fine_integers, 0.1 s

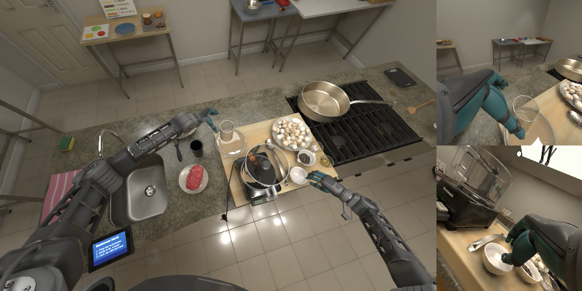R 454 -453 1062, 35 42 -84, 53 64 55, 26, tips 15 26 124, 21 67 125, 4 68 125, -12 68 122. L 664 95 1178, 9 -61 -79, -99 -15 0, 96, tips 15 12 123, 21 -106 124, 4 -106 125, -13 -107 122. Base. Camera 219 10 1851, 41 7 -91, 17 -99 0
45390,-45317,106197,9630,26727,7958,2627,1496,2615,12409,2108,6720,12509,405,6765,12495,-1233,6785,12154,66365,9534,117788,19893,-17123,6818,9600,1505,1199,12309,2109,-10565,12424,399,-10619,12530,-1254,-10690,12154,0,0,0

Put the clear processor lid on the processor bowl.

45390,-45279,106172,9629,26730,7968,2676,1501,2548,12400,2091,6752,12490,364,6770,12489,-1230,6843,12147,67413,8480,116133,19465,-17563,6619,9600,1502,1195,12310,2112,-10563,12425,399,-10616,12531,-1257,-10691,12154,-5,7,0
